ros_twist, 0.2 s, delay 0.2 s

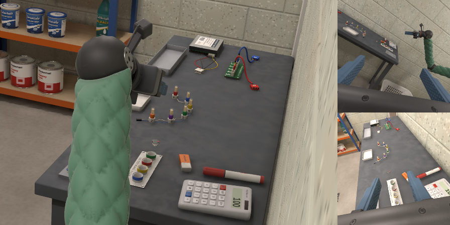R 741 -628 234, 87 -12 -48, -11 -99 6, 52. L 858 59 214, -2 -100 -7, -94 0 33, 110. Camera -224 -877 641, 89 19 -42, 25 -96 11

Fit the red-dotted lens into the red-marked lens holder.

right_twist: {linear: {x: 0.169, y: 0.033, z: -0.105}, angular: {x: 0.17, y: 0.36, z: -0.27}}
right_gripper: {position: 0.052}
left_twist: {linear: {x: -0.001, y: 0.002, z: 0.001}, angular: {x: 0.00, y: 0.00, z: 0.00}}
left_gripper: {position: 0.110}
